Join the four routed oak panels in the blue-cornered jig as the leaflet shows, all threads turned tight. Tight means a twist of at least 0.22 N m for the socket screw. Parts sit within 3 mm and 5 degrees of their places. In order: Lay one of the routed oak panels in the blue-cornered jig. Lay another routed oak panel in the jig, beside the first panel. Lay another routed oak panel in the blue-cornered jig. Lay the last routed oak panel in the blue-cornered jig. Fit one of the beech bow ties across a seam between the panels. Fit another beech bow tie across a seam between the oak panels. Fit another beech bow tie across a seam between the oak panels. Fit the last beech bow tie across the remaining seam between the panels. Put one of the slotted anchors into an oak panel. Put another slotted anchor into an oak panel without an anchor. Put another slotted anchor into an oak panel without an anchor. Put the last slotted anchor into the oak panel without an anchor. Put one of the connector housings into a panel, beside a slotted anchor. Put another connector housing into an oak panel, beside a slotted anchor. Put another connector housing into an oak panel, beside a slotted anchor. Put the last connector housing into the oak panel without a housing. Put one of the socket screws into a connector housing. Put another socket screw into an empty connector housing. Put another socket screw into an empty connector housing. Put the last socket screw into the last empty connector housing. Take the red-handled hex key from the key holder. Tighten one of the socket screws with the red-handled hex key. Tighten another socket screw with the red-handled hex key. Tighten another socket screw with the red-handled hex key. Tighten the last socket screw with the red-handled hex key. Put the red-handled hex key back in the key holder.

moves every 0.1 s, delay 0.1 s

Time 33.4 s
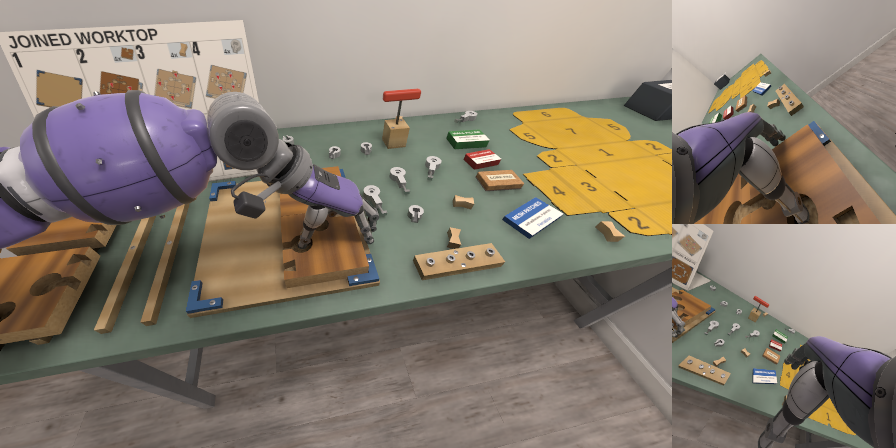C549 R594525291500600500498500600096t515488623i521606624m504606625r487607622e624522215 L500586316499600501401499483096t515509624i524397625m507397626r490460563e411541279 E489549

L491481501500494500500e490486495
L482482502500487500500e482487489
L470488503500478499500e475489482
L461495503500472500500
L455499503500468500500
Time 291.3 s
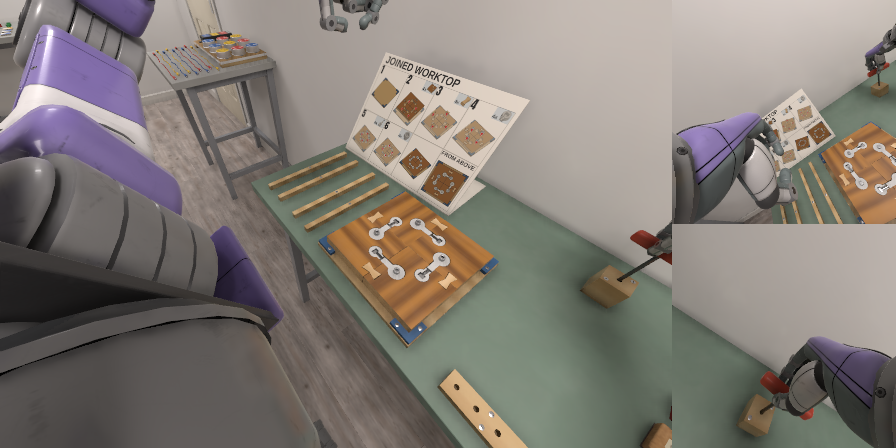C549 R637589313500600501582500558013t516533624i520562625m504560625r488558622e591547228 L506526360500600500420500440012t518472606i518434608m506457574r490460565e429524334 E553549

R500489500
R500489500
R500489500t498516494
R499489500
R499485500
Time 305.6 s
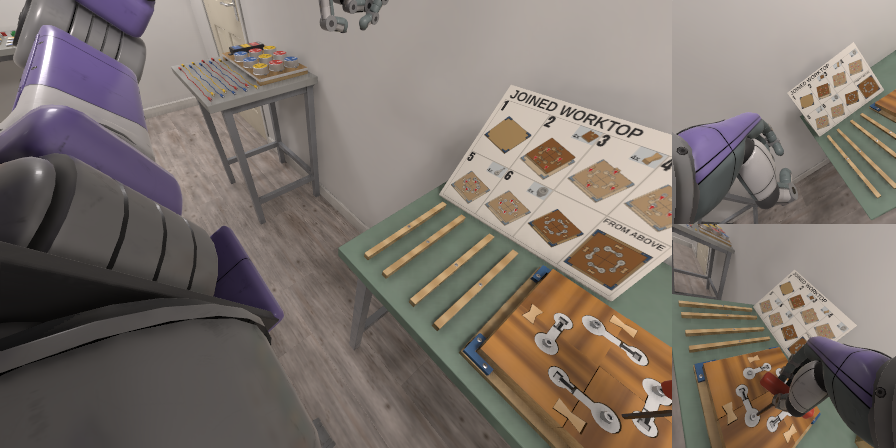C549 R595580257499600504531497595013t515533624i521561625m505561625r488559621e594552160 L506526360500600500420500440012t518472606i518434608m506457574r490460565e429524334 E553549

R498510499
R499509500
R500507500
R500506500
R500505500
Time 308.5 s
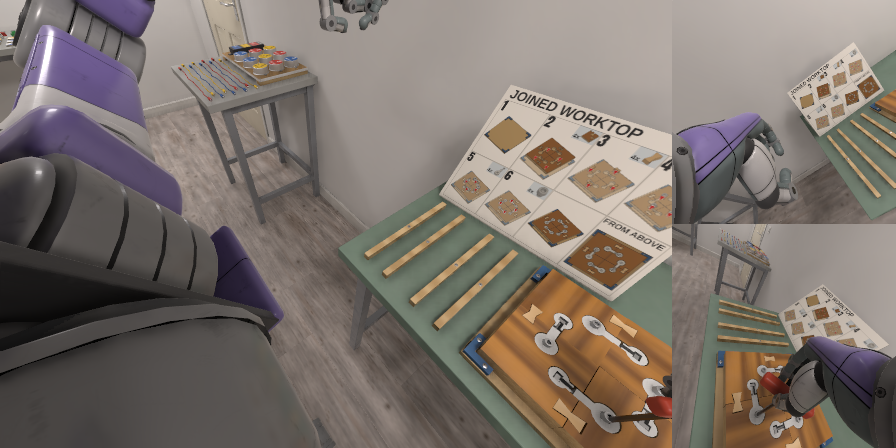C549 R594585256498600503504497600013t516533624i521561625m504560625r487558621e593553158 L505526360500600500420500440012t518472606i518434608m506457574r490460565e429524334 E553549

hold
hold
R500501500
R500499500500498500500
R500499499500486500500
R501499498500475500500
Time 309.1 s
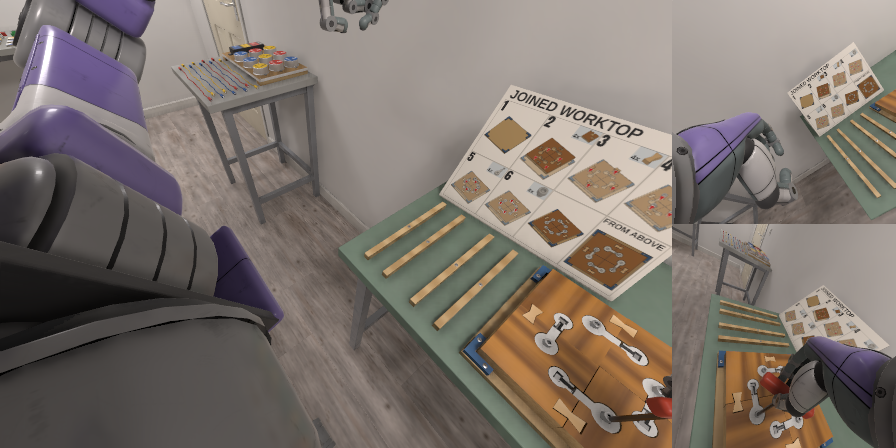C549 R594585256498600503503497600013t516533624i521561625m504560625r487558621e593553158 L506526360500600500420500440012t518472606i518434608m506457574r490460565e429524334 E553549

R501501498500481500500
R501503499e501498502
hold
hold
hold
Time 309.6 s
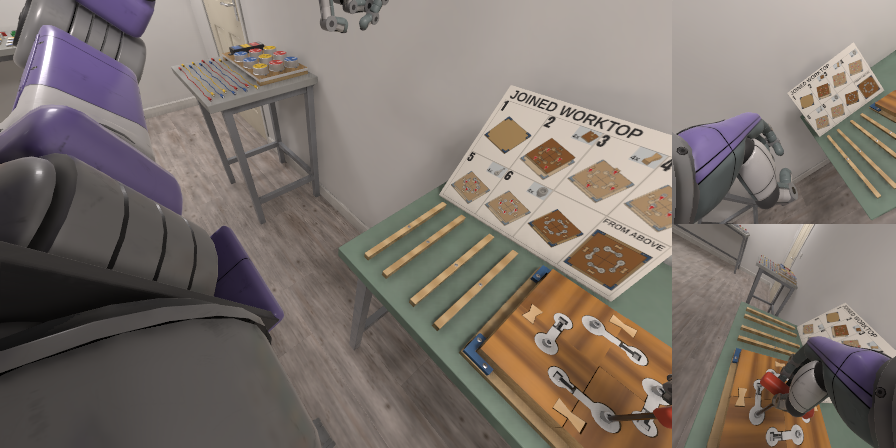C549 R595585255498600503478497597013t516533624i521561625m504560625r487558621e594553160 L506526360500600500420500440012t518472606i518434608m506457574r490460565e429524335 E553549

hold
R500498500
R500495500499501500500
R500494501500506500500
R500495501500511500500
R500496501499515500500
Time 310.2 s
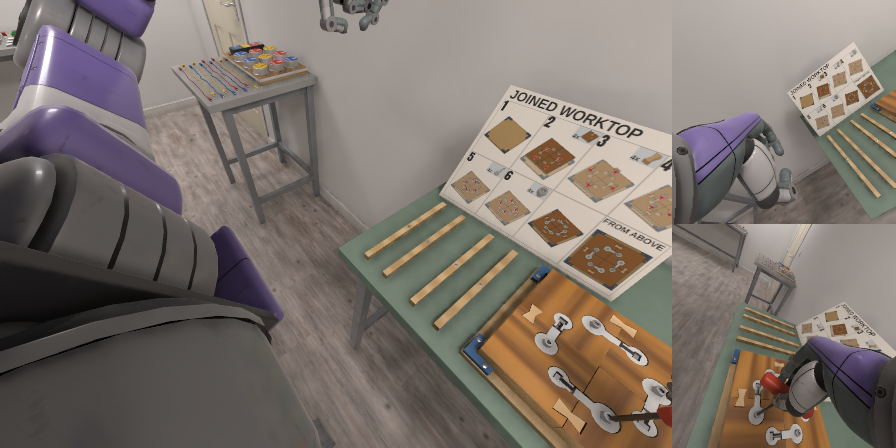C549 R594584255497600502481497598013t516533624i521561625m504560625r487558621e594552160 L506526360500600500420500440012t518472606i518434608m506457574r490460565e429524334 E553549

R500496502499517500500
R501496503499517500500
R501496503499517500500
R500496503500517500500
R500497502500517500500
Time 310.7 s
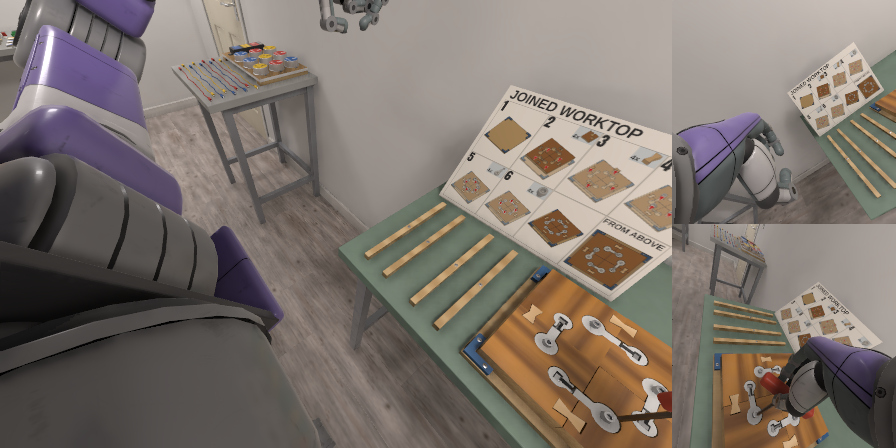C549 R595582257498600501512499599013t516533624i521561625m504560625r487558621e594551159 L506526360500600500420500440012t518472606i518434608m506457574r490460565e429524334 E553549

R500497502499517500500
R500497502499517500500
R500497502499513500500
R500498502499509501500
hold
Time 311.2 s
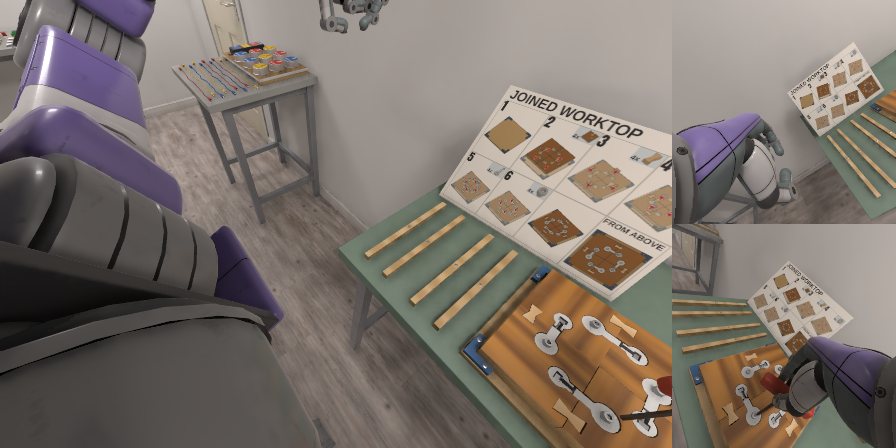C549 R595580258498600501541500591013t516533624i521561625m504560625r487558621e595552163 L506526360500600500420500440012t518472606i518434608m506457574r490460565e429524334 E553549

R500500500500501500500
hold
hold
hold
R501504501500499500500
R501507502500498500500
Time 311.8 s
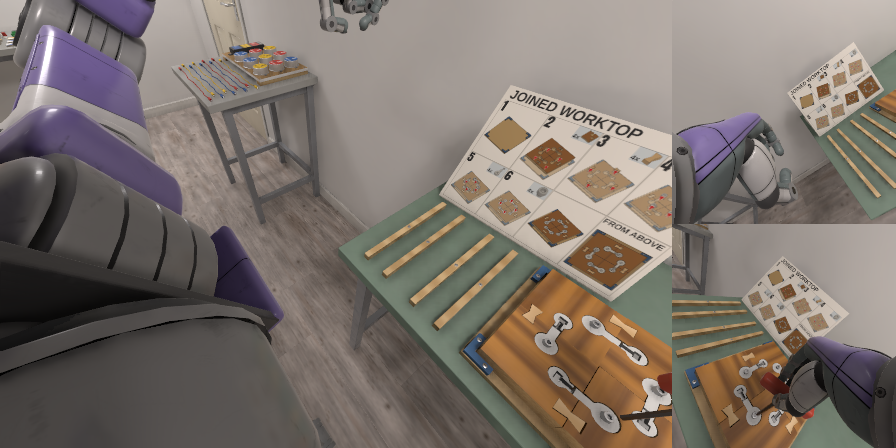C549 R595580258497600501544501590013t516533624i521561625m504560625r487558621e595552164 L506526360500600500420500440012t518472606i518434608m506457574r490460565e429524334 E553549

R500509501500498500500
R500508500
R500507500
R500506500
R501505500
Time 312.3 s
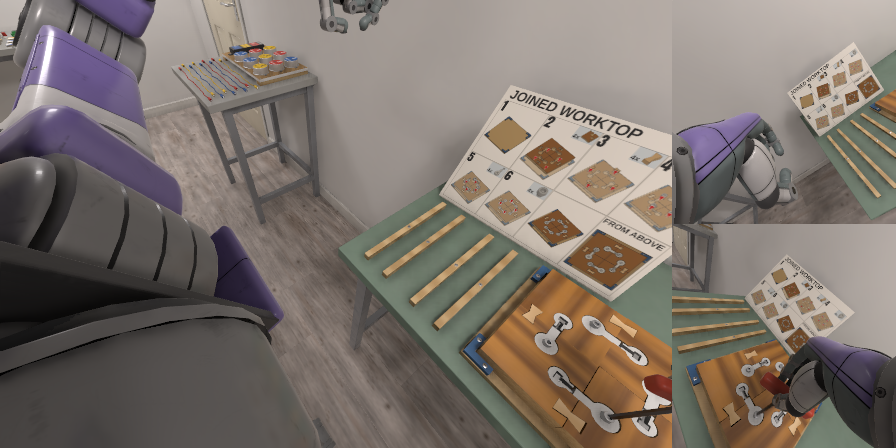C549 R595584258497600501542501591013t516533624i521561625m504560625r487558621e595554163 L506526360500600500420500440012t518472606i518434608m506457574r490460565e429524334 E553549

R501504500
R500502500
hold
hold
R501501501500512500500e502500505
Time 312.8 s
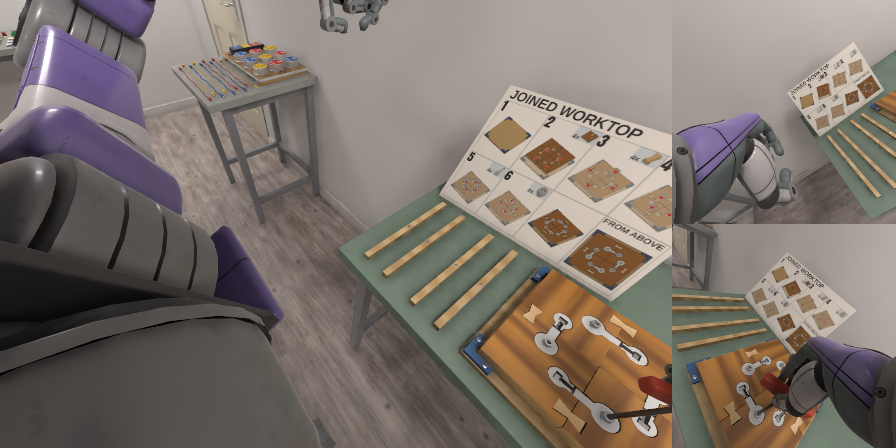C549 R595586258498600501542500591013t516533624i521561625m504560625r487558621e594554163 L506526360500600500420500440012t518472606i518434608m506457574r490460565e429524334 E553549

R502502502500525500500
R502502502500536500500
R503501502500543500500
R504500501500547500500
R504500501499547500500e506502546
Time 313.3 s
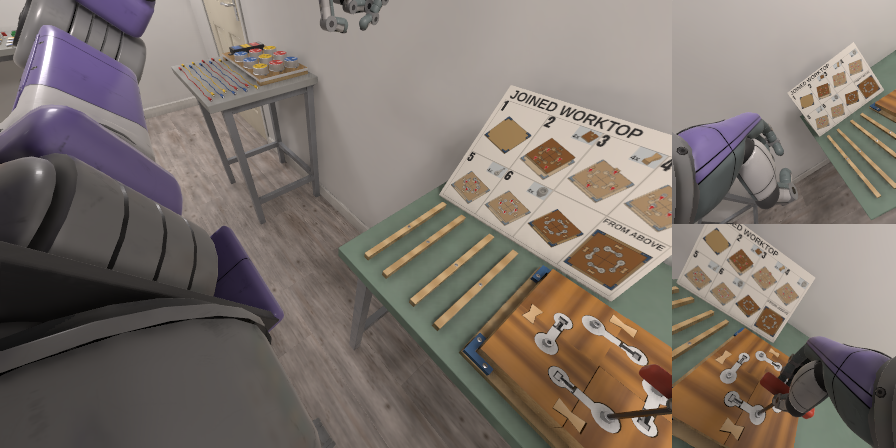C549 R597586259498600502585501552013t516533624i521561625m504560625r487558621e596558172 L506526360500600500420500440012t518472606i518434608m506457574r490460565e429524335 E553549

R503501501499540500500e510484538
R503500500499530499500e512468525
R502500499499517499500e509473513
R501500499500506500500
hold
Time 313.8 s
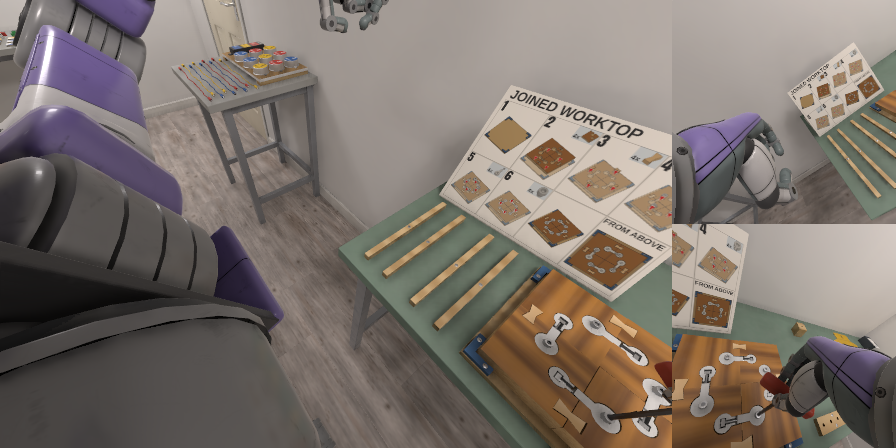C549 R598586259500600502600500500013t516533624i521561625m504560625r487558621e600551189 L506526360500600500420500440012t518472606i518434608m506457574r490460565e429524334 E553549

hold
E498500
E485500
E459500
E427500
E395500
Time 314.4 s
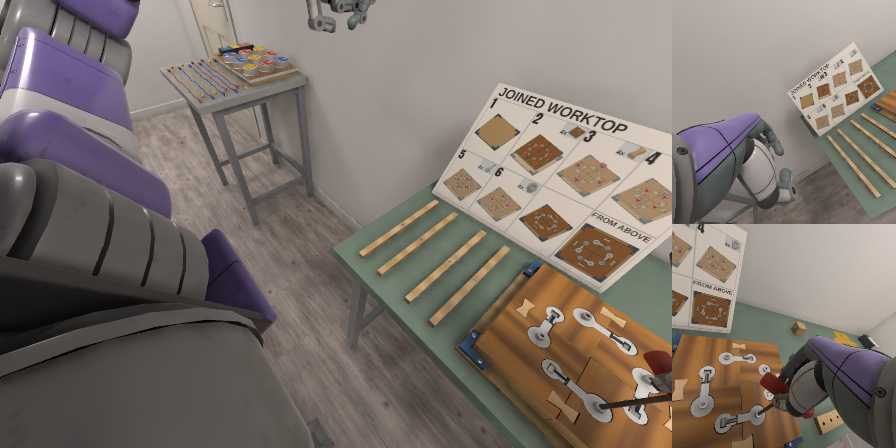C549 R597586262499600503600500502013t516533624i521561625m504560625r487558621e602550192 L501526360500600500422500438012t518472606i518434608m506457574r490460565e426524332 E551549

E370500
E354500
E348500
E354500
E368500
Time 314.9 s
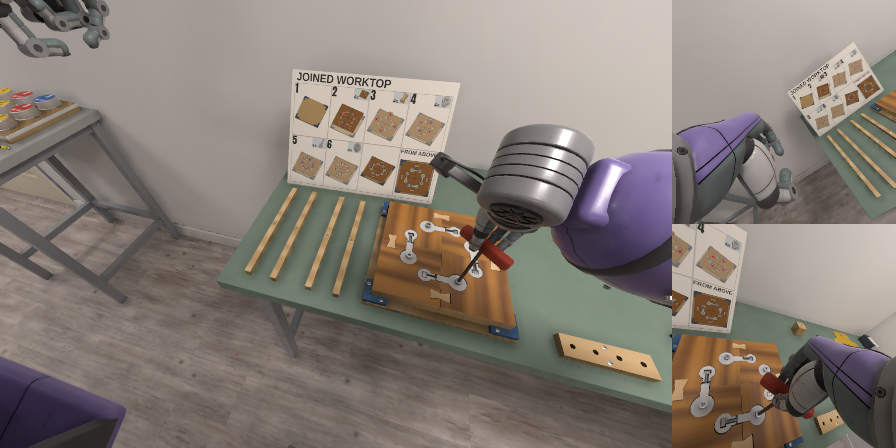C549 R553586318498600502574500567013t516533624i521561625m504560625r487558621e602550268 L417526330500600500481500402012t518472606i518434608m506457574r490460565e377524260 E511549

E393500
E425500
hold
hold
hold
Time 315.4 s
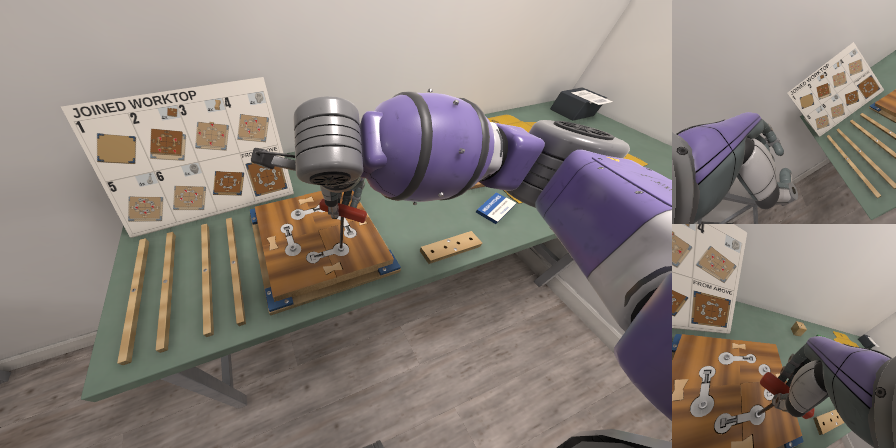C549 R499586333497600500528500596013t516533624i521561625m504560625r487558621e567550316 L376526272500600500535500406012t518472606i518434608m506457574r490460565e379524192 E479549

hold
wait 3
R500501500
R500503500e501495501
Re501492502
R501504500
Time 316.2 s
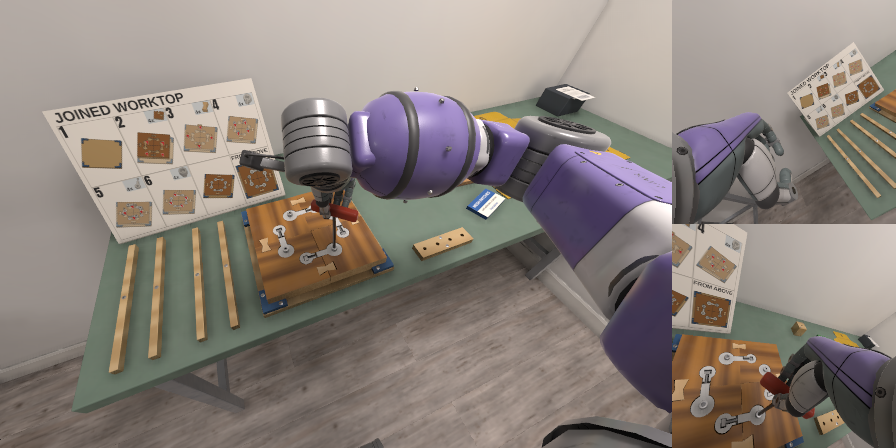C549 R497586333497600500526500596013t516533624i521561625m504560625r487558621e565549318 L376526270500600500537500407012t518472606i518434608m506457574r490460565e380524189 E478549

hold
hold
hold
R500503500t499508498i500495499m500498499r501499500e500495501
R500502500t500499500i500499500m500499500r500499500e500492501
R500502499500501499500i500501500m500501500r500501500e498492502
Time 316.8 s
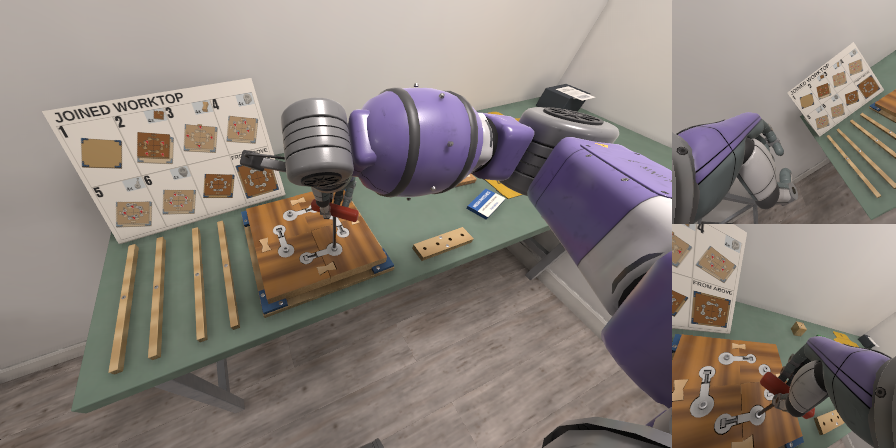C549 R497586333497600501526500596014t516532624i521561625m504560625r488558621e566547318 L376526270500600500537500407012t518472606i518434608m506457574r490460565e380524189 E478549

R500502499500503498500t500499500i500502500m500502500r500502500e495492503
R499499499499506498500t500499500i500503500m500503500r500503500e491490504
R499495500500507498500t500498500i500503500m500503500r500503500e490486504
R499491500500503499500t500492500i500507500m500508500r500510500e495482503
R499487499500496500500t500493500e503478502
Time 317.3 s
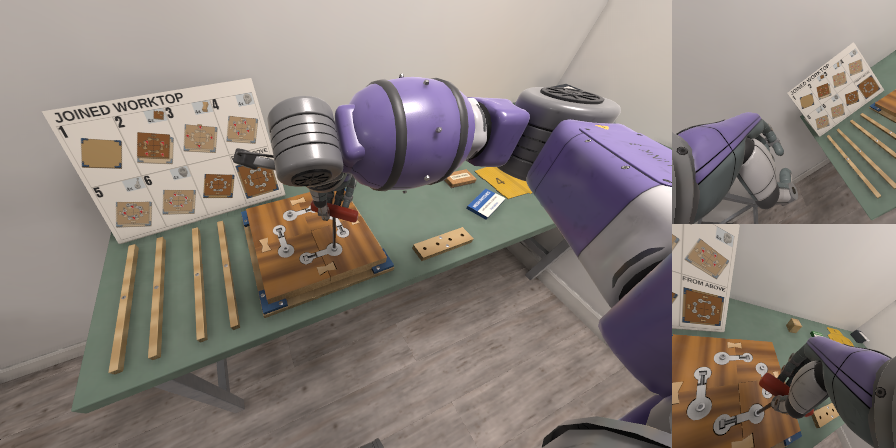C549 R497586333500600500534500594020t515529624i521564625m504563625r488561621e563542320 L376526270500600500537500407012t518472606i518434608m506457574r490460565e380524189 E478549

R500486499500484500500e515473499
R500487497500472500500r500503500e526477494
R500491496499460500500e539490488
R500497495499451500500
R502501495500447500500
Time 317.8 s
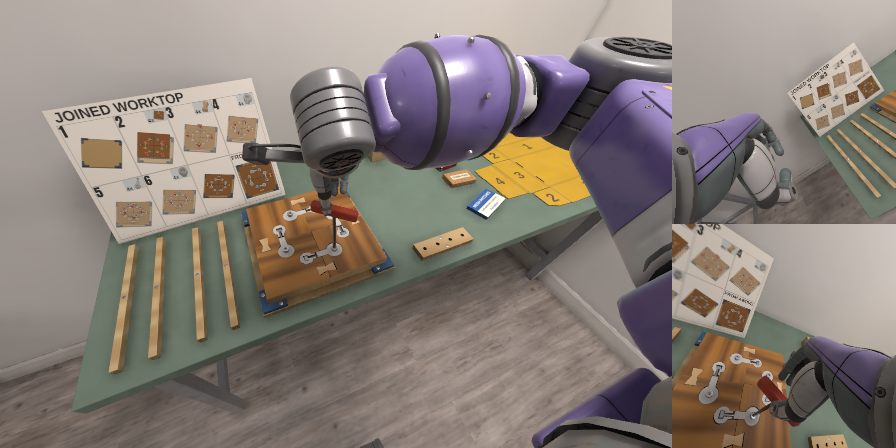C549 R496580332500600500504500600033t515523624i521570625m504570625r488571621e573531318 L376526270500600500537500407012t518472606i518434608m506457574r490460565e380524189 E478549

R502500496500447501500
R503500496500449501500
R503500497500451501500
R503500498500454500500
R504500500499455500500e502498498
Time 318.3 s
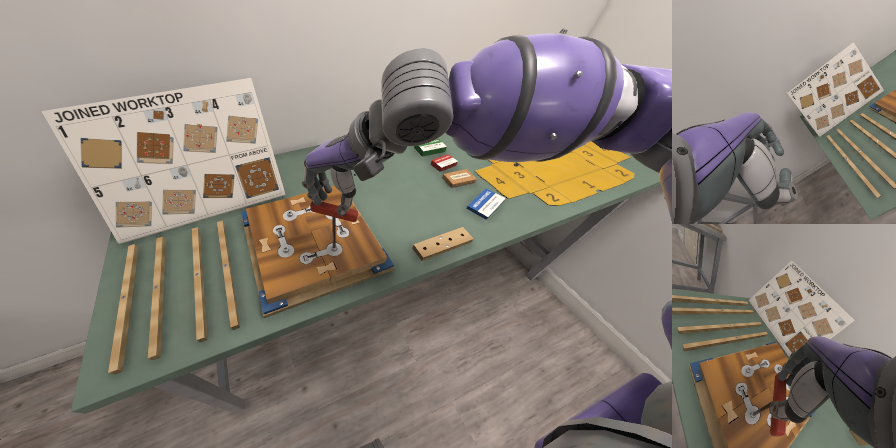C549 R497579329501600500415500553033t515523624i521570625m504570625r488571621e592532307 L376526270500600500537500407012t518472606i518434608m506457574r490460565e380524189 E478549

R504500500499455500500
R504500500500453501500
R504501500500451500500
R504500501500449500500
R504501502499449500500e464503520
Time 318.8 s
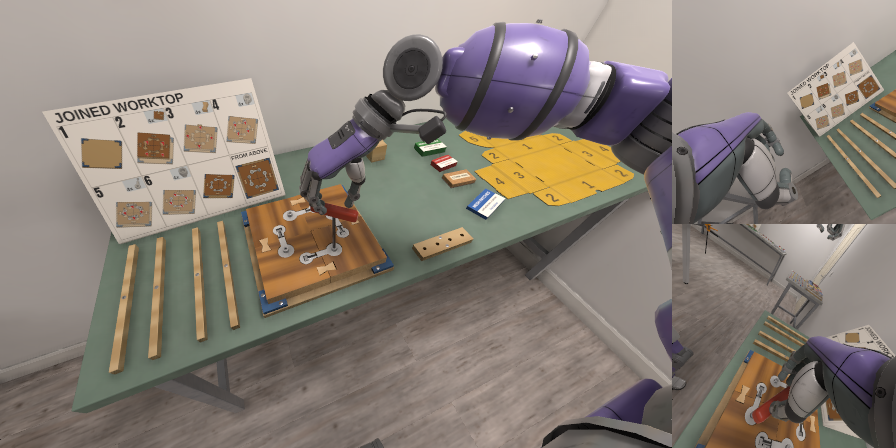C549 R500580329500600501405501469033t515523624i521570625m504570625r488571621e588534310 L376526270500600500537500407012t518472606i518434608m506457574r490460565e380524189 E478549

R503503502500456500500
R502504502500465500500
R502509501500478499500
R501512501500489499500
R501513500501496499500
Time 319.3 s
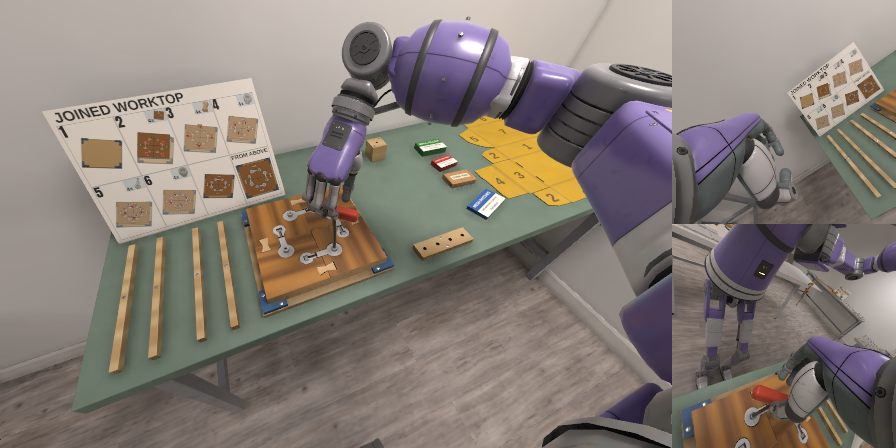C549 R501582330499600500449499414033t515523624i521570625m504570625r488571621e573536317 L376526270500600500537500407012t518472606i518434608m506457574r490460565e380524189 E478549

R500511499501503499500e503500499
R499507499500519500500e516496494
R498503498500535500500e529496488
R497501497500544500500
R496500498500548500500
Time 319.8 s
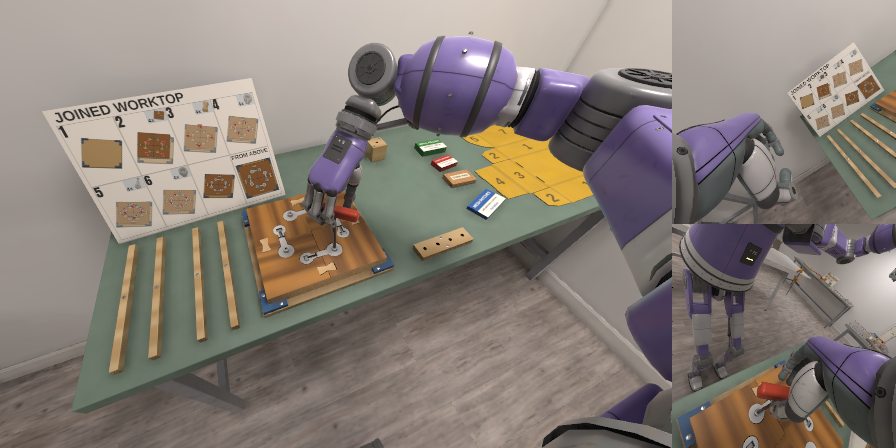C549 R501586330501600500430501428033t515523624i521570625m504570625r488571621e579536315 L376526270500600500537500407012t518472606i518434608m506457574r490460565e380524189 E478549

R496499499500549501500
R496500499501547501500e525491484
R496500500500545501500e518490488
R496499500500542501500
R496500501500542501500
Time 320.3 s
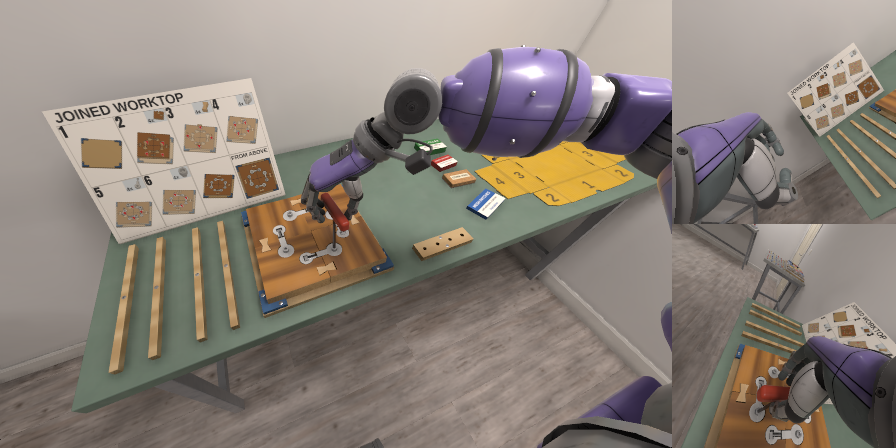C549 R499587329501600500400501507033t515522624i521570625m504570625r488572621e592533307 L376526270500600500537500407012t518472606i518434608m506457574r490460565e380524189 E478549

R496499502500542501500
R496500503500544500500
R496500504500547500500
R497500505501549500500e467502520
R498500505501550500500e460501522
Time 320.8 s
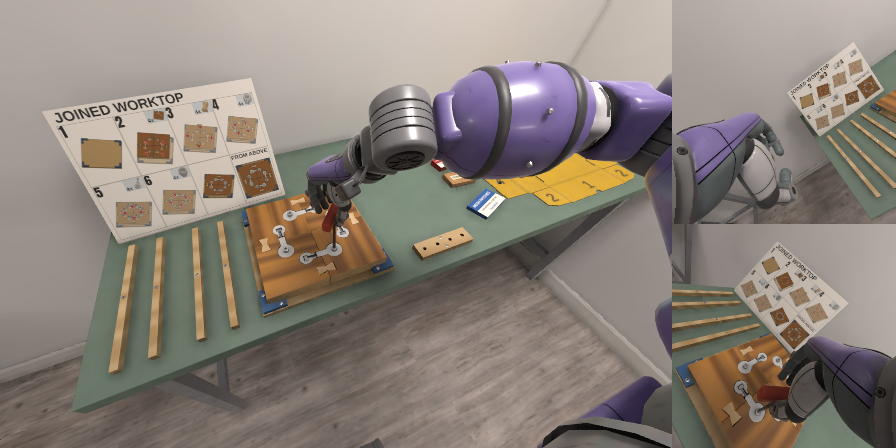C549 R497587330500600499437501578033t515522624i521570625m504570625r488572621e588534310 L376526270500600500537500407012t518472606i518434608m506457574r490460565e380524189 E478549

R499499505500550500500e454503521
R500500505500551500500t500501500e451506518
R501501504500550499500e451495515
R501501504500550499500e453478512
R503500504500547499500e458470508
